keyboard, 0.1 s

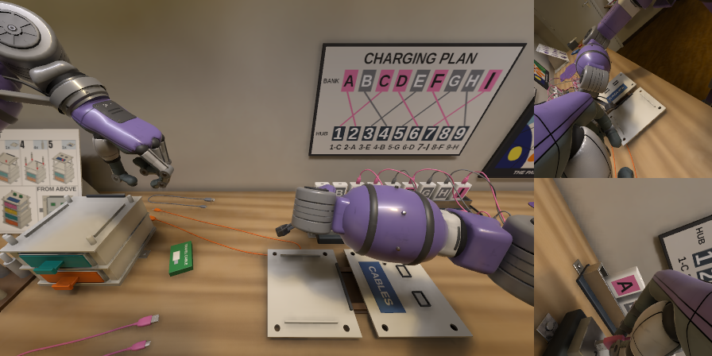R 174 368 381, 55 82 16, 1 -20 98, 0, tips 15 37 125, 16 55 126, 6 45 63, -10 43 56. L -203 188 263, 0 100 0, -99 0 16, 15, tips 17 -26 107, 17 -68 108, 6 -44 74, -10 -40 66. Base. Head 0 33. Camera 442, 0 54 84, 100 0 0

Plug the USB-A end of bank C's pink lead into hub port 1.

R> f1 L> x1
